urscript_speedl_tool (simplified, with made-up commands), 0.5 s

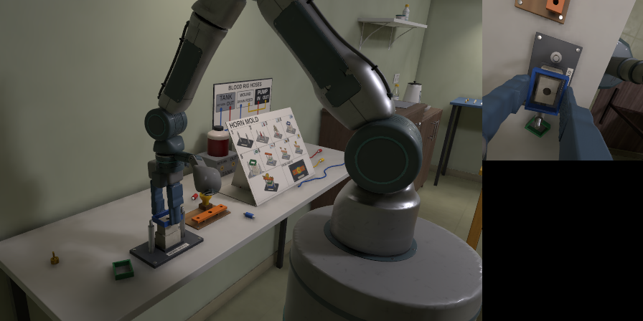R -150 448 821, 6 100 -3, 79 -7 -62, 48. Base. Camera 542, 2 33 94, 100 -5 0

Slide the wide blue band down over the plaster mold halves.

speedl(in_tool([0.000, -0.002, 0.024, 0.00, 0.00, 0.00]), a=5)
rq_move(144)
set_base([0.000, 0.000, 0.000])
